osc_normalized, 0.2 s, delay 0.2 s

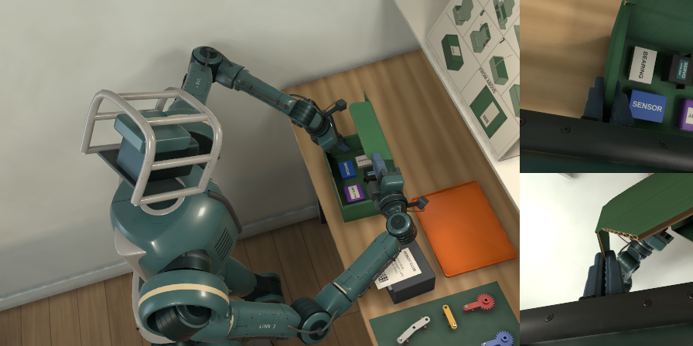R 505 186 227, -11 99 0, -24 -2 -97, 2. L 447 387 41, 50 5 -86, 10 -99 0, 9. Base. Camera 352 -807 1591, -8 59 -80, 98 -8 -16

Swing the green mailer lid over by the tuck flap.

[0.014, -0.001, -0.064, 0.037, -0.401, 0.005, 0.99, 0.000, 0.000, 0.000, 0.000, 0.000, 0.000, 1.00, 0.000, 0.000, 0.000]
